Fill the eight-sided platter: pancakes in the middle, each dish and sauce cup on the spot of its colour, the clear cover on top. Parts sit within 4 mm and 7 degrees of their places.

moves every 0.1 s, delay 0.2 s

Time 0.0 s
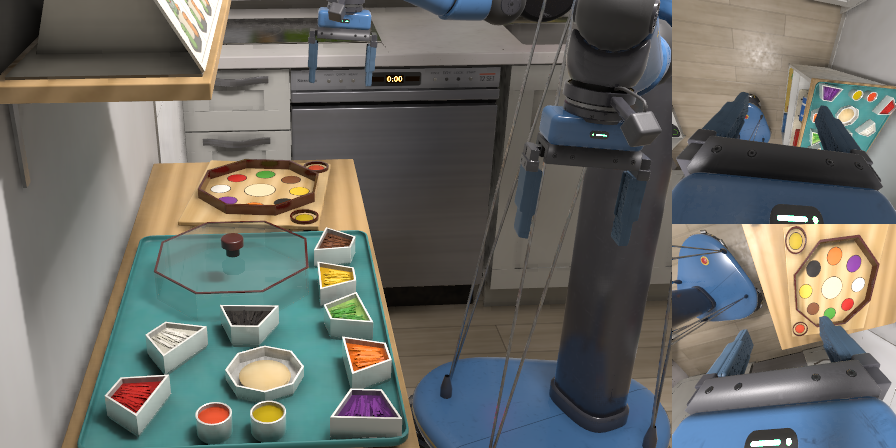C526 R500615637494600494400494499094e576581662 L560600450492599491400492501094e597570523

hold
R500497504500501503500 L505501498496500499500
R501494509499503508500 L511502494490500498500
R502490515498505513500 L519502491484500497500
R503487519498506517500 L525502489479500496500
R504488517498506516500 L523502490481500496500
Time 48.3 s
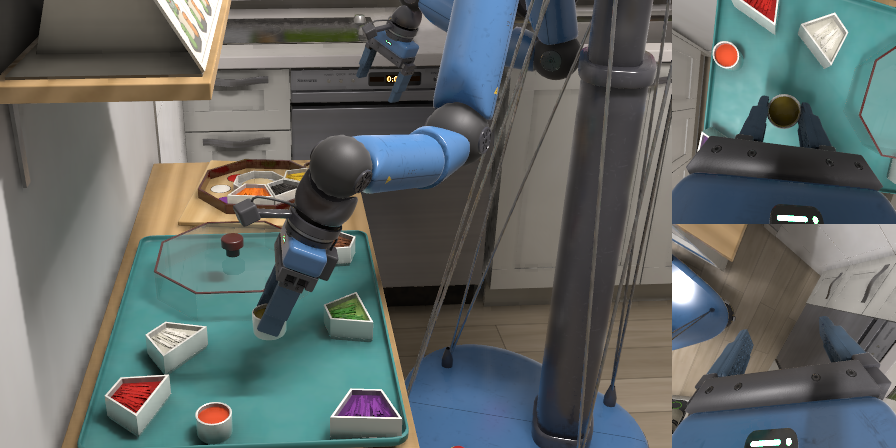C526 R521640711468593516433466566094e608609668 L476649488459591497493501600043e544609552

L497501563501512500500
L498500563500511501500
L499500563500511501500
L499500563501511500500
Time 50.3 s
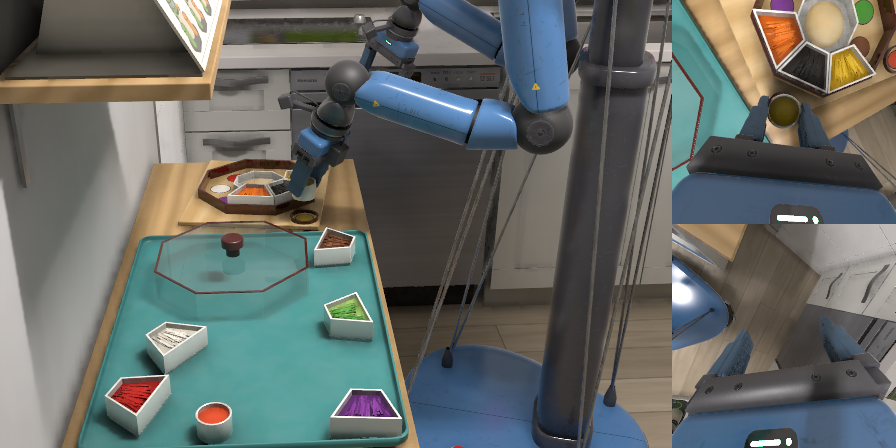C526 R521640711468593516433466566094e608609668 L483654603466591524558500581042e580610569

hold
hold
L500508500
L500516501
L500518501
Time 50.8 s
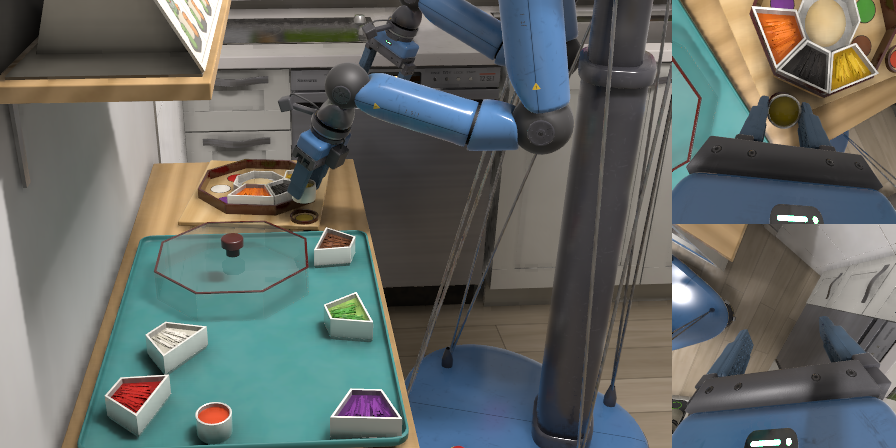C526 R521640711468593516433466566094e608609668 L483655603466591524558500581042e580610569

L500515500
L500511499
L500508500
L501505500
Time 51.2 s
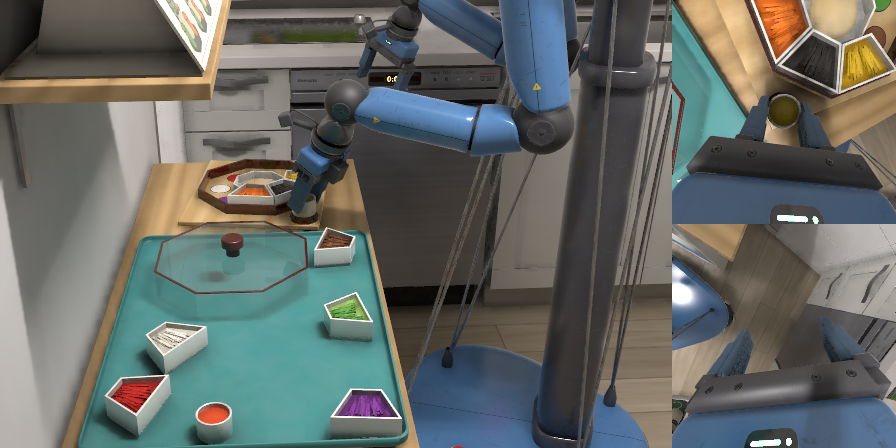C526 R521640711468593516433466566094e608609668 L483663604466591524558500581042e580610569

L500503500500500500511
hold
L500500500
hold
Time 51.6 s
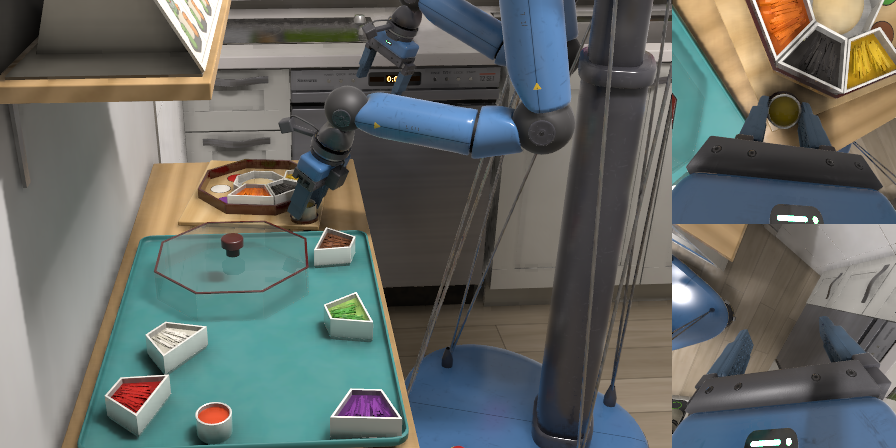C526 R521640711468593516433466566094e608609668 L483665604466591524558500581042e580610569

hold
hold
hold
hold
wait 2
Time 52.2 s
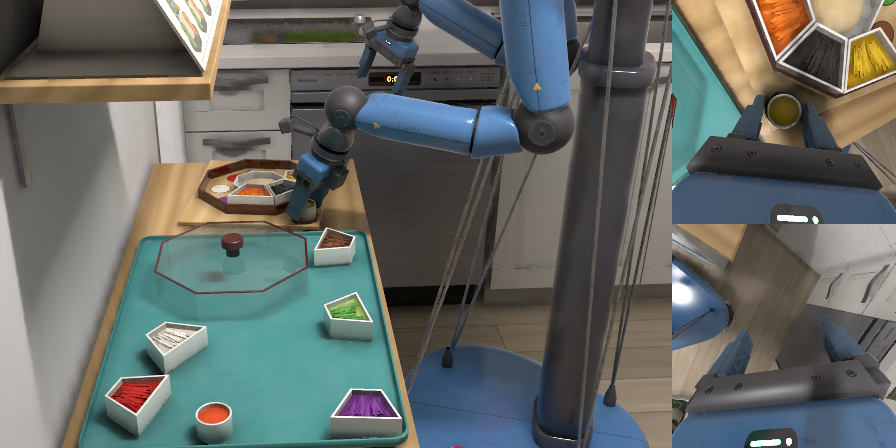C526 R521640711468593516433466566094e608609668 L483665604466591524558500581053e580610569

L500486500
L499472498
L493463491499499500500
L486462481499497500500
L477474464498495499500
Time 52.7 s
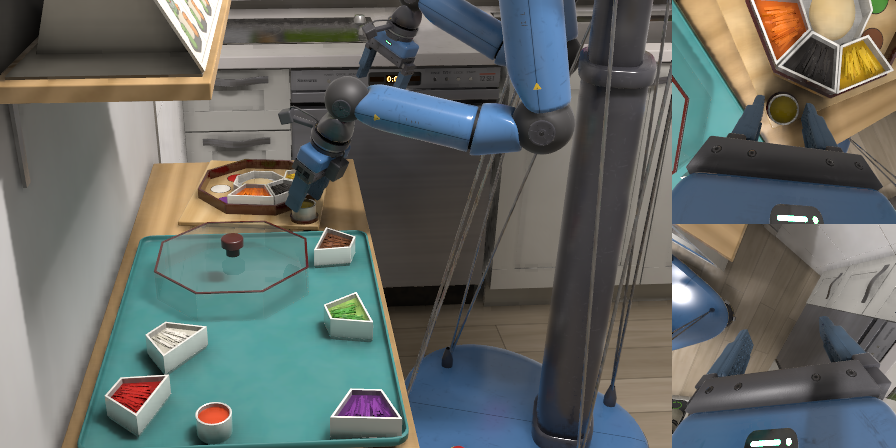C526 R521640711468593516433466566094e608609668 L483661603466591524558500581053e580610569

L472489449497494499522
L474497441495493500500
L479499438493492501500
L485500436492492501500
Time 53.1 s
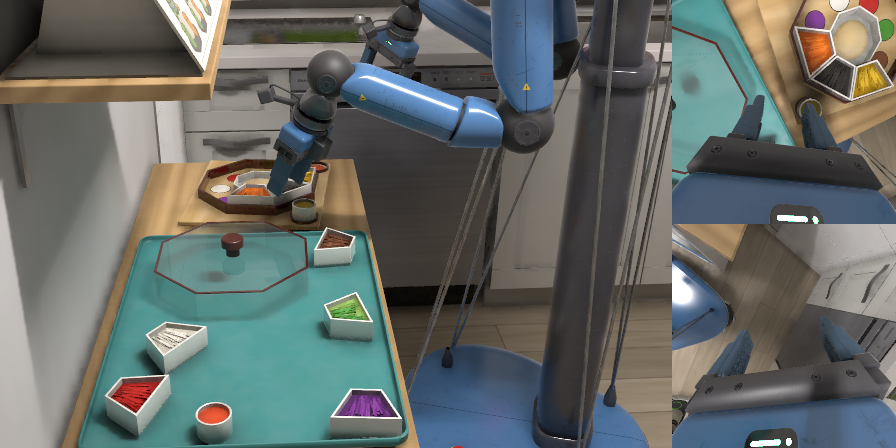C526 R521640711468593516433466566094e608609668 L474647589466592519553502585053e572612574

L490500434491493500500
L496501433489493500500
L501501433488492500500
L506501433489492499500
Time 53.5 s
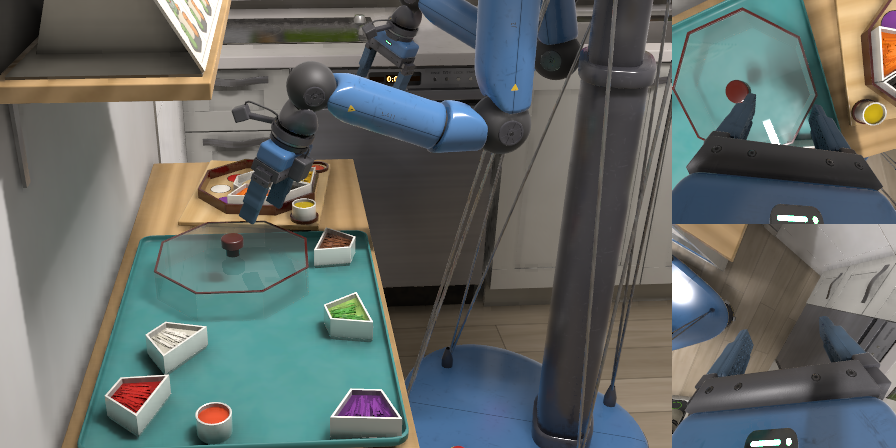C526 R521640711468593516433466566094e608609668 L467647561464593506543511590075e563613576

L510500434489492498500
L515500435490493498500
L518500436491493498500
L522501438494493498500
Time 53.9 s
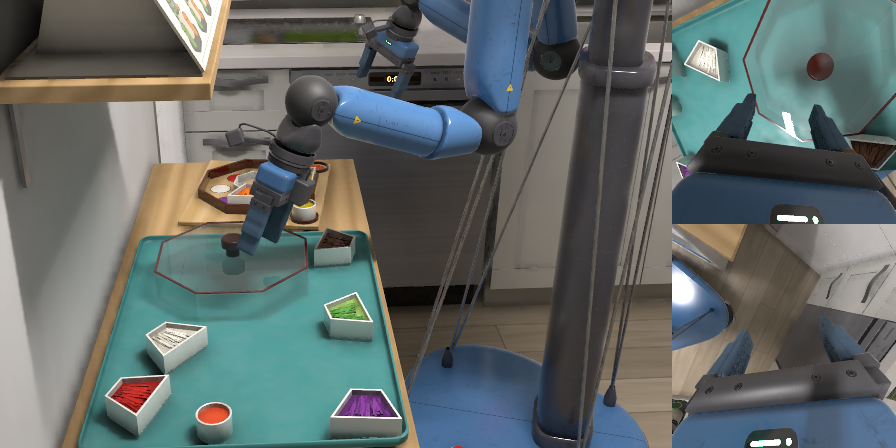C526 R521640711468593516433466566094e608609668 L469647531465593487533525591075e558613574

L525500439497493498500
L529501442501493499500
L531501444505494501500
L532501447509494503500
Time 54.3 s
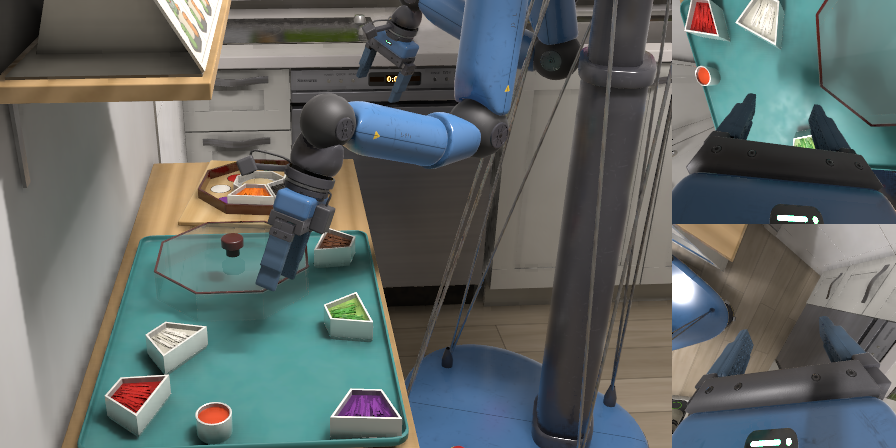C526 R521640711468593516433466566094e608609668 L479647504470592476524531592075e554613570

L533501449512494504500
L534502451515495506500
L534504454516495508500
L531513458513494507500
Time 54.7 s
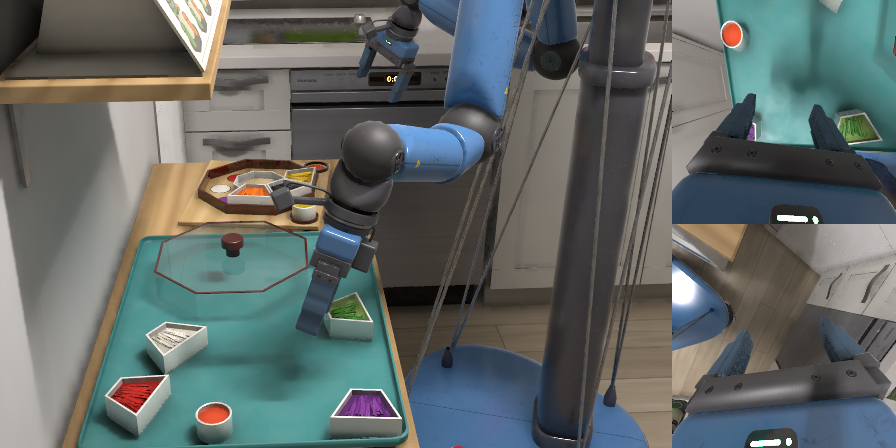C526 R521640711468593516433466566094e608609668 L493647481468594486515519597075e549611557

L526521464508494505500
L517521478504495503500
L508517490
L502509497
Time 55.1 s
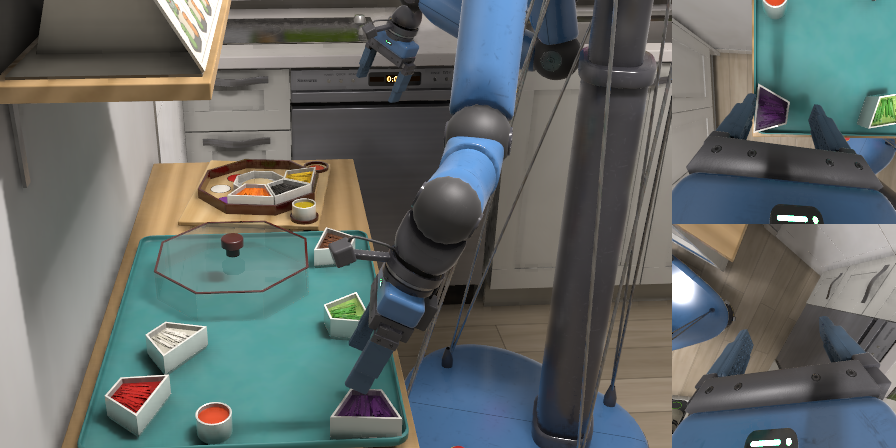C526 R521640711468593516433466566094e608609668 L506653462458591502506501600075e550605539

hold
hold
hold
L498507501
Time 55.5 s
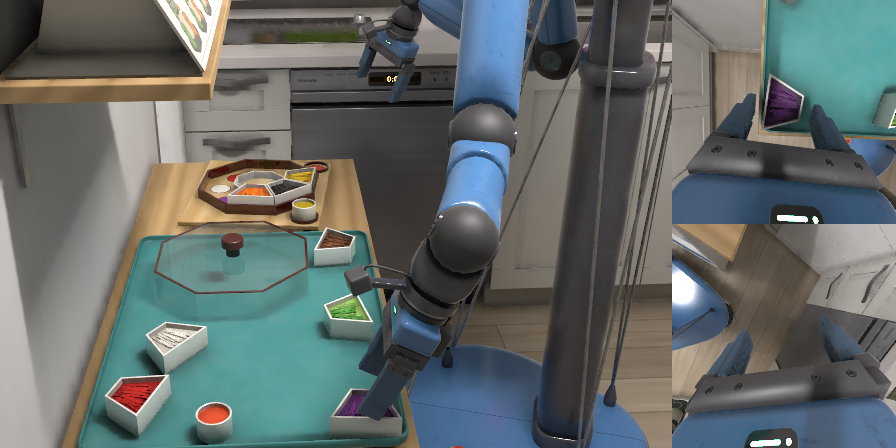C526 R521640711468593516433466566094e608609668 L508658459457590502503500600075e551604536

L497513501
L497513501
L498510500500500500473
L499506500
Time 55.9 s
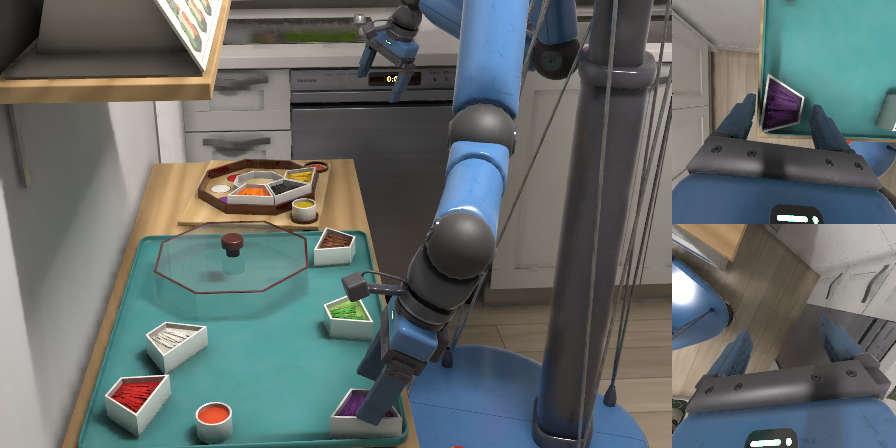C526 R521640711468593516433466566094e608609668 L508661460457590502503500600075e550604537

hold
hold
hold
hold
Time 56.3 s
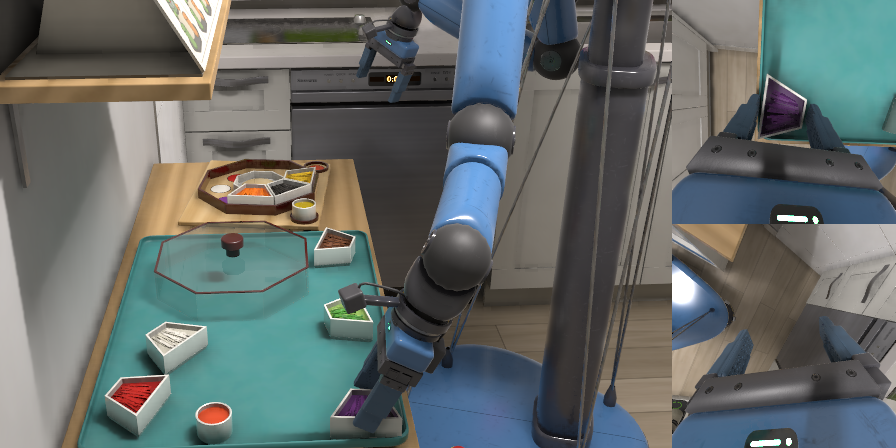C526 R521640711468593516433466566094e608609668 L507663460457590502503500600058e550604536

L500497500
L498487501
L494475503500501500490
L480467511500504500500
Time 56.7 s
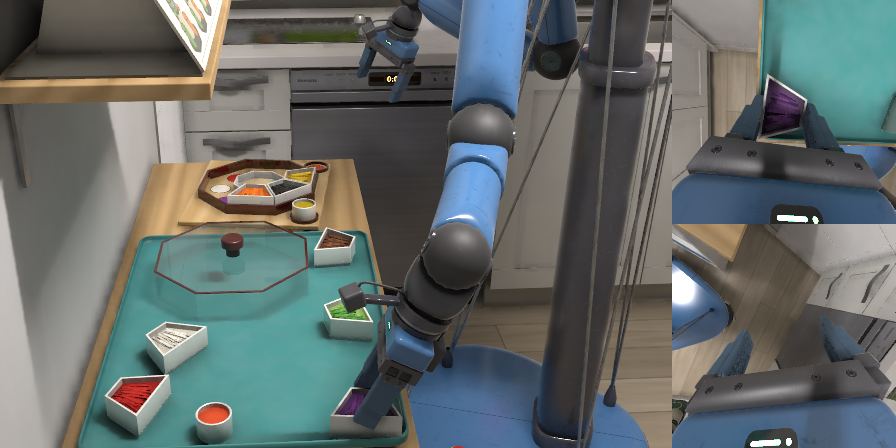C526 R521640711468593516433466566094e608609668 L507662460457590502503500600056e550604536

L465465519500507500500
L455476527500509500500
L451488532500509501500
L450496537500509501500
